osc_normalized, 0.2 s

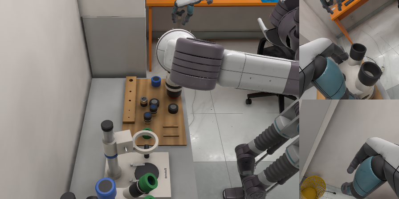R 442 -601 1052, 18 -3 -98, 97 -17 18, 15, tips 22 33 154, 23 83 155, 9 55 93. L 490 -201 1011, 0 1 -100, -2 100 1, 93, tips 22 -2 154, 34 -116 155, 9 -116 154. Base. Camera 618 868 1893, 0 -71 -70, -100 1 0

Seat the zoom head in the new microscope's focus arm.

[0.000, 0.000, 0.000, 0.000, 0.000, 0.000, 0.75, 0.000, 0.000, 0.000, 0.000, 0.000, 0.000, 0.000, 0.000, 0.000, 0.080, 0.159, 0.161, 0.005, 0.002, 0.014, -0.32, 0.000, 0.000, 0.000, 0.000, 0.000, 0.000, 0.000, 0.000, 0.000, 0.000, 0.000, 0.000]
